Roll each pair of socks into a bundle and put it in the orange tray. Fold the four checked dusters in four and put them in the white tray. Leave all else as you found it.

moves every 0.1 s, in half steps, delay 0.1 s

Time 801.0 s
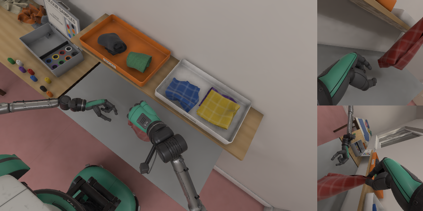C566 R502644305507583556415476547000t514539625i517553626m506545563r490543556l478542551e551653205 L466708325570547446436509424016t515475624i515431625m506456574r490460566l478461560e343663301

L526498492482508488500e521540505
L532496490480510485500e525552505
L532498490477512484500e529554504
L532496490477512484500e533554502
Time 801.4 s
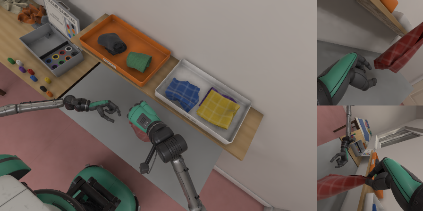C566 R502644305507583556415476547000t514539625i517553626m506545563r490543556l478542551e551653205 L471707322570534437432505427016t515475624i515431625m506456574r490460566l479461560e348671302

L534496489478510486500e535554498
L535498488478510486500e538556495
L535496488479512483500e541556493
L534496489479510483500e543554492
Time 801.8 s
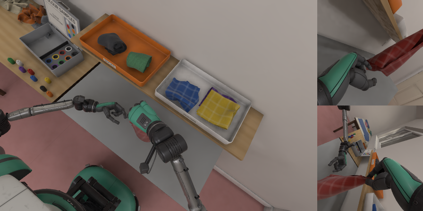C566 R502644305507583556415476547000t514539625i517553626m506545563r490543556l478542551e551653205 L478706320567517428427501432016t515475624i515431625m506456574r490460566l479461560e355682302

L528496491482508488500e538544491
L522498492486508490500
L512498496
hold
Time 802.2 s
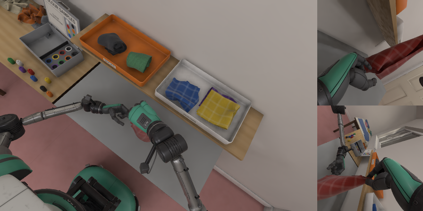C566 R502644305507583556415476547000t514539625i517553626m506545563r490543556l478542551e551653205 L485705317562498422421500438016t515475624i515431625m506456574r490460566l479461560e364692300

hold
hold
hold
hold
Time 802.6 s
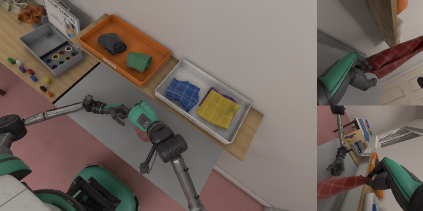C566 R502644305507583556415476547000t514539625i517553626m506545563r490543556l478542551e551653205 L485705317562497421421500438016t515475624i515431625m506456574r490460566l479461560e364693300

hold
hold
hold
hold
